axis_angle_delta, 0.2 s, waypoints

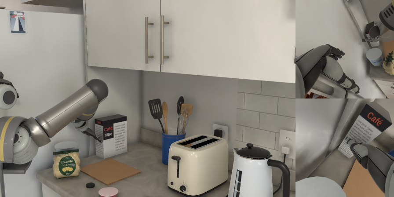R 634 -301 93, 5 22 -97, 78 -62 -10, 25, tips 47 87 62, 22 121 81, 4 128 87, -15 122 82, -34 103 72. L 377 -58 370, 18 -17 -97, -97 13 -21, 81, tips 13 10 103, 18 -89 104, 3 -90 105, -11 -90 102, -24 -88 86. Camera -873 -655 596, 98 2 -17, 2 -100 0

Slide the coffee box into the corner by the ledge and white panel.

right position: 2.3 -2.4 0.0; rotation: 0.68 -0.59 -0.44 0.1; gripper: 2.5; thumb: 0.0 0.0 0.0; index: 0.0 0.0 0.0; middle: 0.0 0.1 -0.1; ring: 0.0 0.0 0.0; little: -0.1 0.1 -0.2
left position: 0.0 0.0 0.0
